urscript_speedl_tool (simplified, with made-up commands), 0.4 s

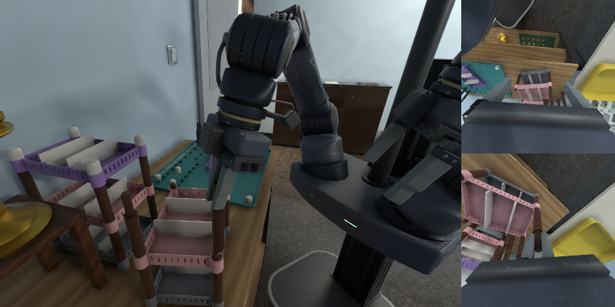R -22 211 278, -26 96 -13, 46 1 -89, 13. L 237 169 289, -39 91 12, -29 0 -96, 110. Base. Camera 1273, 0 43 90, 100 0 0

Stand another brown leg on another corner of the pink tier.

right: speedl(in_tool([0.002, -0.002, 0.008, 0.00, 0.00, 0.00]), a=5)
right: rq_move(255)
left: speedl(in_tool([0.000, 0.000, 0.000, 0.00, 0.00, 0.00]), a=5)
left: rq_move(0)
set_base([0.000, 0.000, 0.000])
